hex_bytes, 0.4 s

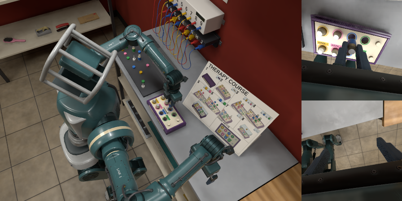R 193 889 286, 0 100 0, 45 0 -89, 110. L 110 1034 690, 0 100 0, 46 0 -89, 21. Base. Camera 1937, 0 83 56, 100 0 0

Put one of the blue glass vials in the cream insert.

800800800800800800000801803920800800800DDA800800800
